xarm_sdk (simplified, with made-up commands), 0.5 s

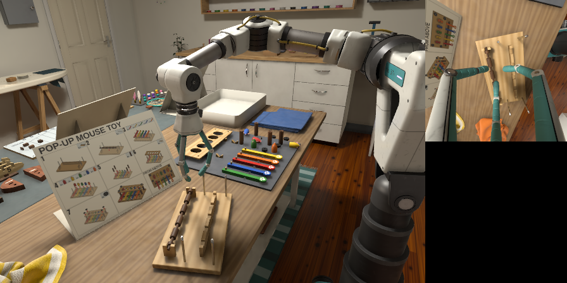R 563 -1 151, 1 0 -100, -81 59 0, 39, tips 0 -27 199, 22 13 199, -22 13 199. Base. Camera 313 690 612, 23 -87 -44, -97 -23 -4
arm.set_servo_cartesian([562.8, -0.5, 151.2, -179.8, 0.3, -126.2])
arm.set_gripper_position(191)
arm.move_thumb(0.0, -26.8, 198.8)
arm.move_index(21.8, 12.6, 199.1)
arm.move_middle(-22.4, 13.3, 199.3)
base.move(0.0, 0.0, 0.0)

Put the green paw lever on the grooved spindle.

arm.set_servo_cartesian([514.9, -121.5, 112.9, -180.0, 0.1, -70.6])
arm.set_gripper_position(115)
arm.move_thumb(0.0, -21.8, 198.2)
arm.move_index(16.4, 9.1, 198.5)
arm.move_middle(-15.1, 8.4, 197.7)
base.move(-0.1, -0.1, 0.0)
